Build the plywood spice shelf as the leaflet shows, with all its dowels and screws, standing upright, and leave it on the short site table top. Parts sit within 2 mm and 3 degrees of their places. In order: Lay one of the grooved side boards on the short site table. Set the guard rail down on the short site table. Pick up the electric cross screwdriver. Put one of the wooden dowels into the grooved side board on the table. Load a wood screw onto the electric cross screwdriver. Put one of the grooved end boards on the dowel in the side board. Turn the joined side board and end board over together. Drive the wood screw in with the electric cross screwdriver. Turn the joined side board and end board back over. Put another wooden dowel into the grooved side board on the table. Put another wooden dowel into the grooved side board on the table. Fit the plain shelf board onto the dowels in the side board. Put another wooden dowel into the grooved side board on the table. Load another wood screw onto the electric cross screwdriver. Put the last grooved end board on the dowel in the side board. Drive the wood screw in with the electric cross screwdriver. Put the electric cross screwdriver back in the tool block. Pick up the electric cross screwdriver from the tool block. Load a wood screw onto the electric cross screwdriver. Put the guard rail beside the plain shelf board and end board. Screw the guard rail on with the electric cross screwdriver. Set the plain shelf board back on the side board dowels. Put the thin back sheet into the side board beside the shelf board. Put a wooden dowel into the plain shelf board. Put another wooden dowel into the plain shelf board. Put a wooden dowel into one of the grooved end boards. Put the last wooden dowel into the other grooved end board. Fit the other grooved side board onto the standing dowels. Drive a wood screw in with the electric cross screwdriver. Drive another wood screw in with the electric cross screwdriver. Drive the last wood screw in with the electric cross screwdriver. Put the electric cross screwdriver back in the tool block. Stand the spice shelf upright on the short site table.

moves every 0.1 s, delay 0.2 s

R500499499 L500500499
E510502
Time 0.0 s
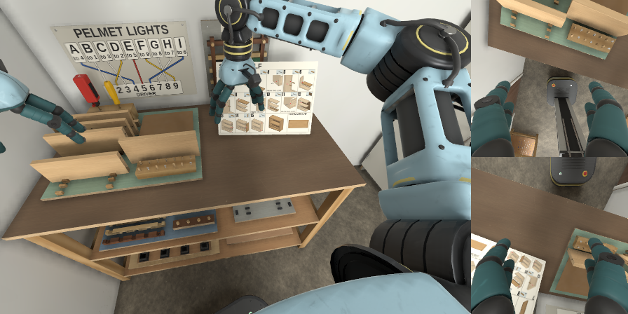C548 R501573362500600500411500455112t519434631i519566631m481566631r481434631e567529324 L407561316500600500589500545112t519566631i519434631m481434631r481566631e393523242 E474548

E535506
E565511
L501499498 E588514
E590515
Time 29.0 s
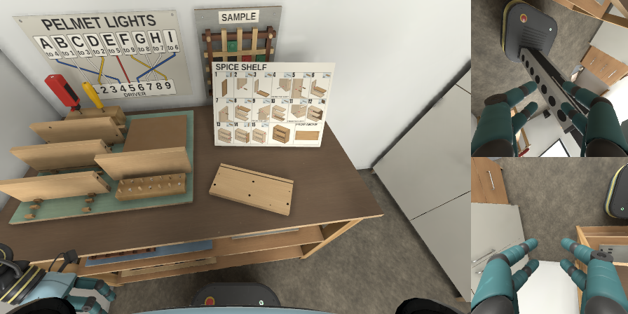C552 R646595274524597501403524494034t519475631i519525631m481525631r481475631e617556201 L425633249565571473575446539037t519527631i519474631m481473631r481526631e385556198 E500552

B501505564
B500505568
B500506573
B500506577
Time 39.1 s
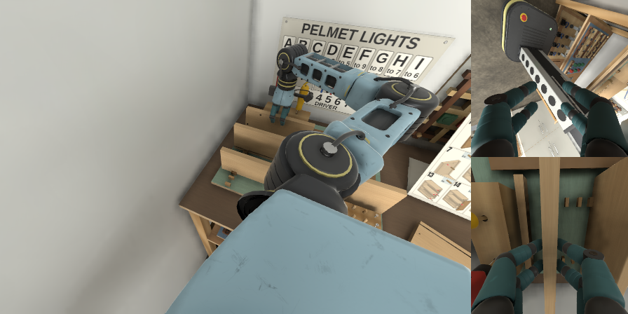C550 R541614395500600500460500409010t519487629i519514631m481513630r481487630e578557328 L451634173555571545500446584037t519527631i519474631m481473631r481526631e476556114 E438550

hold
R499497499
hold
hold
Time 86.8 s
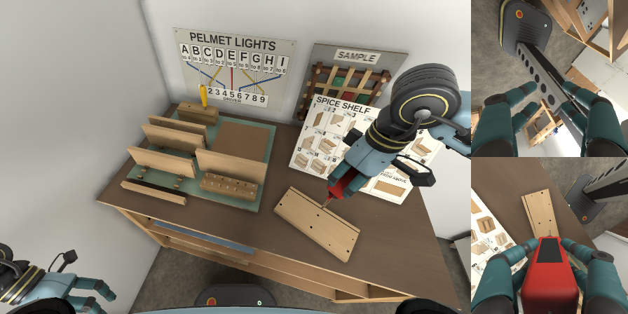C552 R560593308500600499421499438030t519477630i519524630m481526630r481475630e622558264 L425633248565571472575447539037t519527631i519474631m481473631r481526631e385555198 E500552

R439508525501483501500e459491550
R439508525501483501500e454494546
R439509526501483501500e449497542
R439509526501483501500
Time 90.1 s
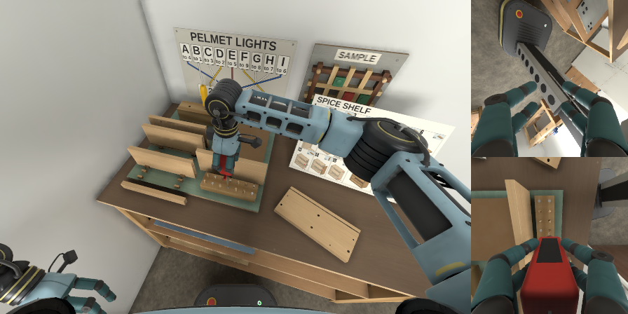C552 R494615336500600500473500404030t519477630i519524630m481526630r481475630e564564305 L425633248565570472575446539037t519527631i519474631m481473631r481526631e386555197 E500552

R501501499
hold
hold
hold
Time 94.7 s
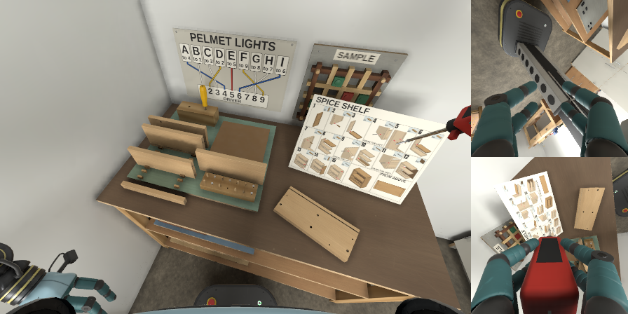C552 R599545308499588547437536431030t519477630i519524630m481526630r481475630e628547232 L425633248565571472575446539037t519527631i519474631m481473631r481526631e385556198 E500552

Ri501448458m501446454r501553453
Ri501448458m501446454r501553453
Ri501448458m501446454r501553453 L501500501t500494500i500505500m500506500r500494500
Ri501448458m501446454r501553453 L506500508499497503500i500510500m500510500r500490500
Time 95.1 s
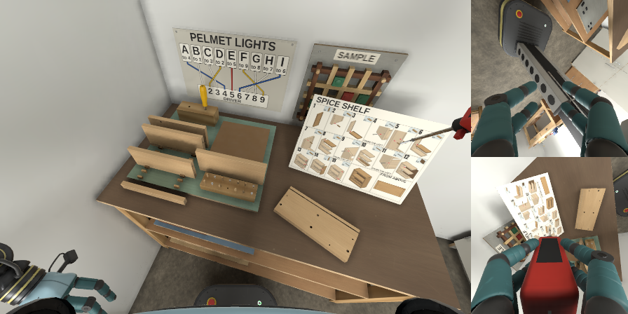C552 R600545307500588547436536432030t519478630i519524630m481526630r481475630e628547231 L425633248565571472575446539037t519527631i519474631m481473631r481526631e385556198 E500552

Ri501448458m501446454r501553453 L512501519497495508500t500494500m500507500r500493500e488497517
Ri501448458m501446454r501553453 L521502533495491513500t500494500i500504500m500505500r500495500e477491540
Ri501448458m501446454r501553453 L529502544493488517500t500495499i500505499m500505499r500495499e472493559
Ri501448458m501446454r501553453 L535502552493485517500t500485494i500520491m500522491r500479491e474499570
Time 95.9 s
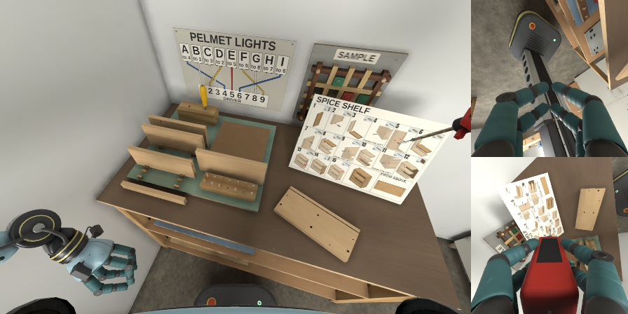C552 R600544307500588547436536432030t519478630i519524630m481526630r481475630e628547231 L435634265553581474577467555004t519511629i519491628m481491628r481509628e374554223 E500552

Ri501448458m501446454r501553453 L530500557497477506500
Ri501448458m501446454r501553453 L530500557497477505500
Ri501448458m501446454r501553453 L531500556497476503500i500498501
Ri501448458m501446454r501553453 L534500554498475502500e520497554
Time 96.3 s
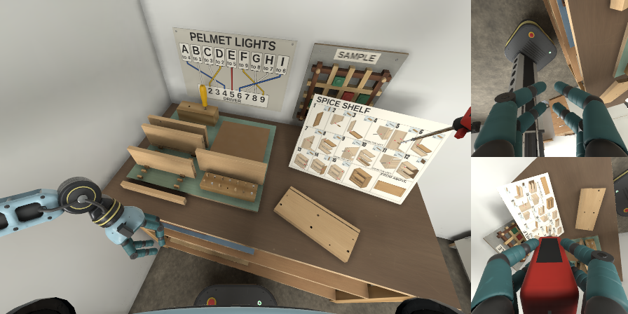C552 R600544307500588547436536432030t519478630i519524630m481526630r481475630e628547231 L447635287547586481563482576013t519515631i519486630m481486630r481514630e374555248 E500552

Ri501448458m501446454r501553453 L538500551498473501500m500499500
Ri501448458m501446454r501553453 L543500546498472501500
Ri501448458m501446454r501553453 L547501541497471499500
Ri501448458m501446454r501553453 L552501536497471498500
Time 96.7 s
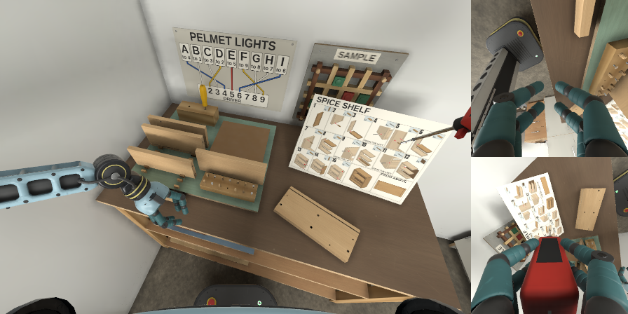C552 R600544307500588547436536432030t519478630i519524630m481526630r481475630e628547231 L457636304548587489543488590016t519516631i519484631m481485631r481516631e380554267 E500552

Ri501448458m501446454r501553453 L555501531497470497500
Ri501448458m501446454r501553453 L558501527498470497500
Ri501448458m501446454r501553453 L559501524498470496500
Ri501448458m501446454r501553453 L560501523498470496500
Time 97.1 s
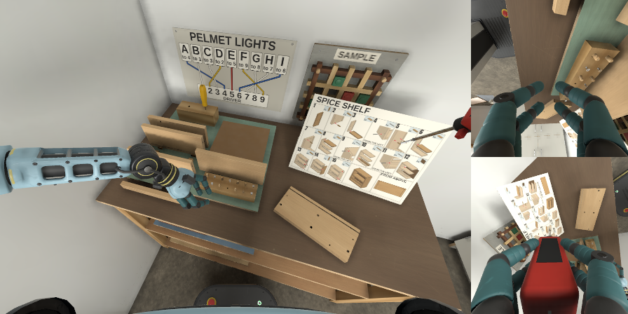C552 R600544307500588547436536432030t519478630i519524630m481526630r481475630e628547231 L474636319550587501511492599016t519516631i519484631m481484631r481516631e390555282 E500552

Ri501448458m501446454r501553453 L559501522497470496500e547512530
Ri501448458m501446454r501553453 L555505520498472496500e548518525
Ri501448458m501446454r501553453 L548510517498475496500e543522518
Ri501448458m501446454r501553453 L531514511500483497500e530521510
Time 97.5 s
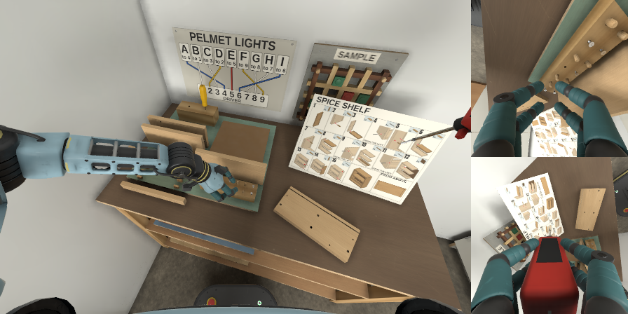C552 R600544307500588547436536432030t519478630i519524630m481526630r481475630e627547231 L497637329549585517472497596016t519516631i519484631m481484631r481516631e405557295 E500552

Ri501448458m501446454r501553453 L515515505
Ri501448458m501446454r501553453 L503511501501497499500
Ri502448458m501446454r501553453
Ri502448458m501446453r501553452
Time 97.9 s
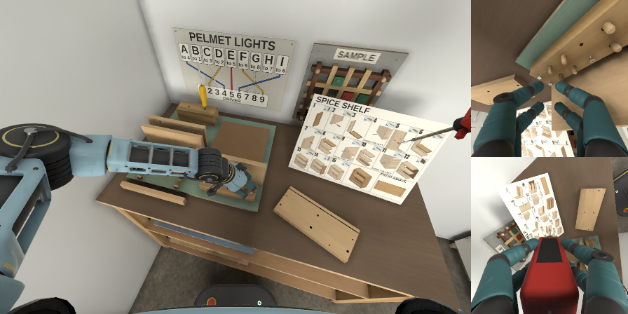C552 R600545307500588547436536432030t519478630i519524630m481526630r481475630e627547231 L509641333547584526452500588016t519516631i519484631m481484631r481516631e416564299 E500552

Ri502448458m501446453r501553452
Ri502448458m501446454r501553453
Ri502448458m501446454r501553452
Ri502448458m501446454r501553452
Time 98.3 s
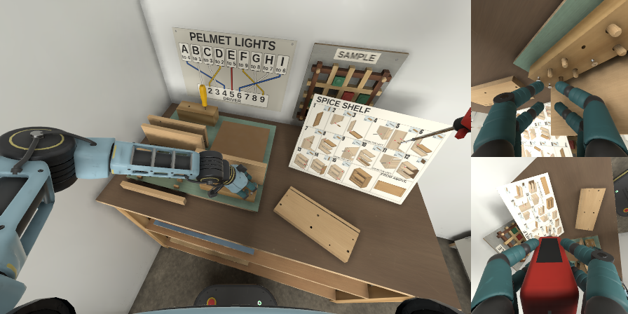C552 R600544307500588547436536432030t519478630i519524630m481526630r481475630e627547231 L510643334547584527451500587016t519516631i519484631m481484631r481516631e417565299 E500552

Ri502448458m501446453r501553452 L498499498
Ri502448458m501446454r501553452
Ri502448458m501446454r501553452
Ri502448458m501446454r501553452
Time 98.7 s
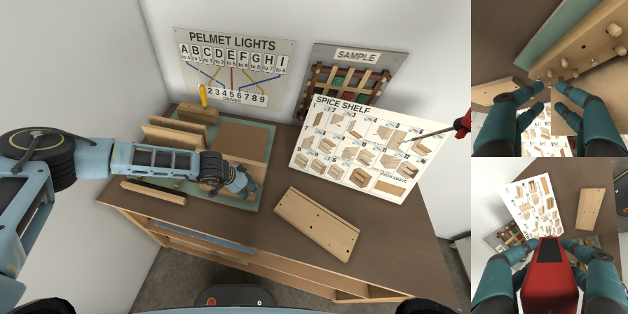C552 R600544307500588547436536432030t519478630i519524630m481526630r481475630e627547231 L510643334547584527451500587016t519516631i519484631m481484631r481516631e417565299 E500552

Ri502448458m501446454r501553452
Ri502448458m501446454r501553452
Ri502448458m501446454r501553452
Ri502448458m501446454r501553452 L499502499
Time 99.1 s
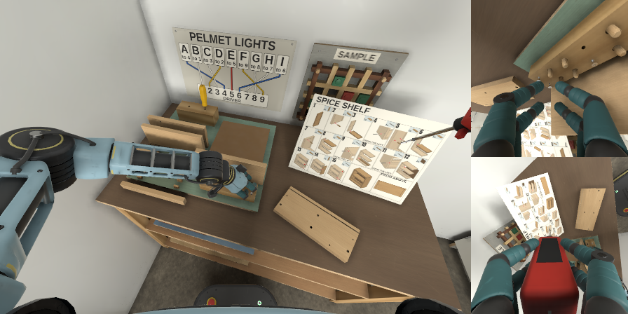C552 R600544307500588547436536432030t519478630i519524630m481526630r481475630e627547231 L510643334547584527451500587016t519516631i519484631m481484631r481516631e417565299 E500552

Ri502448458m501446454r501553452 L498508500
Ri502448458m501446454r501553452 L498513500
Ri502448458m501446454r501553452 L498515499
Ri502448458m501446454r501553452 L499512499
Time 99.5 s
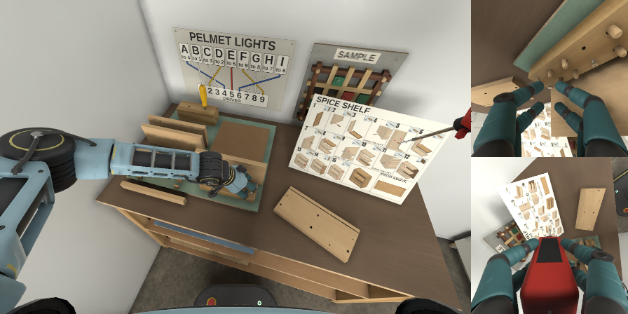C552 R600544307500588547436536432030t519478630i519524630m481526630r481475630e627547231 L510644334547584527451500587016t519516631i519484631m481484631r481516631e417565299 E500552

Ri502448458m501446454r501553452
Ri502448458m501446454r501553452
Ri502448458m501446454r501553452
Ri502448458m501446454r501553452
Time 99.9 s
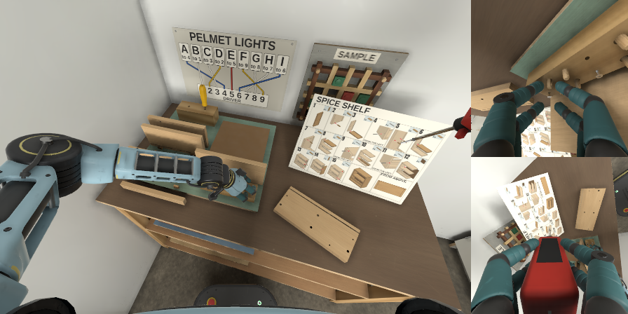C552 R600544307500588547436536432030t519478630i519524630m481526630r481475630e627547231 L509648334547584527451500587016t519516631i519484631m481484631r481516631e418568299 E500552

Ri502448458m501446454r501553452
Ri502448458m501446454r501553452 Lt500495500i500505500m500505500r500495500
Ri502448458m501446454r501553452
Ri502448458m501446454r501553452 Lm500505500
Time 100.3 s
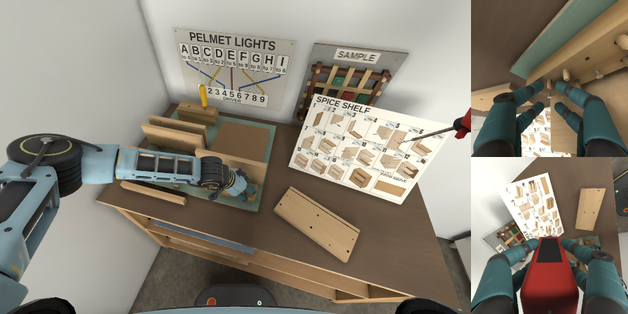C552 R600544307500588547436536432030t519478630i519524630m481526630r481475630e627547231 L509648334547584527451500587016t519516631i519484631m481484631r481516631e418568299 E500552

Ri502448458m501446454r501553452 Lt500495500i500505500m500505500r500495500
Ri502448458m501446454r501553452 Lt500495500i500505500m500505500r500495500
Ri502448458m502446454r501553452 Lt500499500i500501500m500505500r500495500
Ri502448458m502446454r501553452 Lt500501500m500505500r500495500
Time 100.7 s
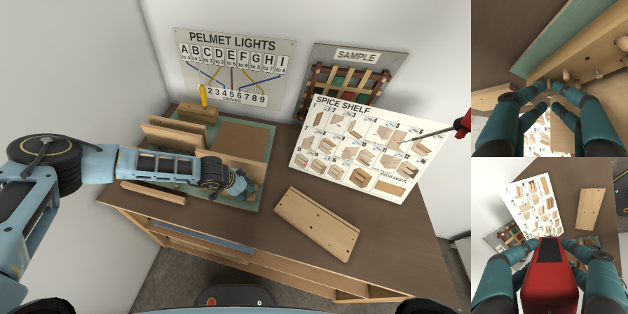C552 R600544307500588547436536432030t519478630i519524630m481526630r481475630e627547231 L509648334547584527451500587006t519511631i519489631m481489631r481511631e418568299 E500552

Ri502448458m502446454r501553452 Lt500496499i500505498m500503499r500497499
Ri502448458m502446454r501553452 Lt500492497i500510496m500507496r500493496
Ri502448458m502446454r501553452 Li500512495m500508495r500492495
Ri502448458m502446454r501553452 Lt500492497m500509496r500491496
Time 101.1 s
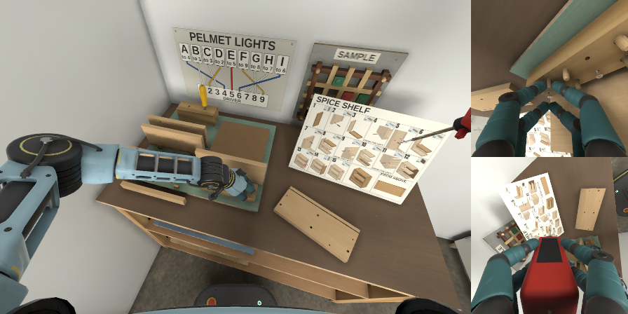C552 R600544307500588547436536432030t519478630i519524630m481526630r481475630e627547231 L509648334547584527451500587005t519510631i519489631m481493631r481507631e418568299 E500552

Ri502448458m502446454r501553452 Lr500492496
Ri502448458m502446454r501553452
Ri502448458m502446454r501553452 Lt500495498i500509497m500505498r500495498
Ri502448458m502446454r501553452 Lt500496499i500507498m500503499r500497499
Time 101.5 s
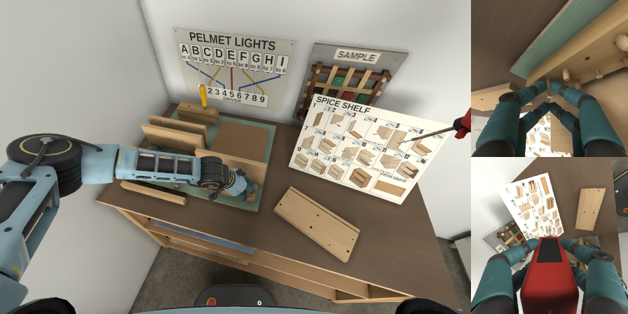C552 R600544307500588547436536432030t519478630i519524630m481526630r481475630e627547231 L509648334547584527451500587003t519509631i519490631m481494630r481506630e418568299 E500552

Ri502448458m502446454r501553452
Ri502448458m502446454r501553452
Ri502448458m502446454r501553452
Ri502448458m502446454r501553452 Lt500495498i500508497m500505498r500495498
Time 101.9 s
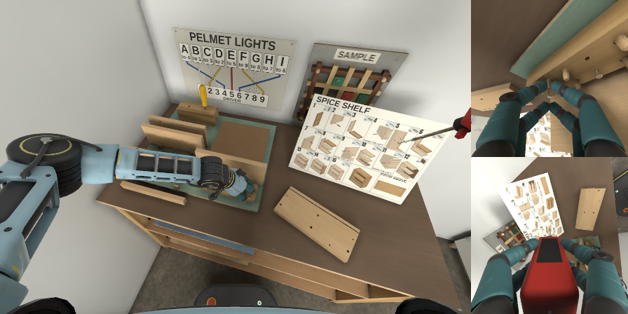C552 R600544307500588547436536432030t519478630i519524630m481526630r481475630e627547231 L509648334547584527451500587004t519509632i519490632m481494631r481506631e418568299 E500552

Ri502448458m502446454r501553452 Lt500494497i500509496m500506497
Ri502448458m502446453r501553451 L499497499t500493497i500511496m500507497r500493497
Ri502448458m502446453r502553451 L499493499m500507496
Ri502448458m502446453r502553451 L499488499t500494498i500510496m500506497r500494497
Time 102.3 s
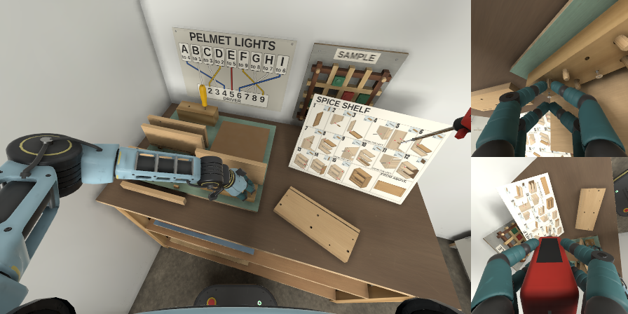C552 R600544307500588547436536432030t519478630i519524630m481526630r481475630e627547231 L509648334547584527451500587003t519509631i519490632m481494631r481506631e418568299 E500552

Ri502448458m502446453r502553451 L499484499t500496498i500507497m500503498r500497498
Ri502448458m502446453r502553451 L499480499e497486502
Ri502448458m502446453r502553451 L499474499
Ri502448458m502446453r502553451 L499475499
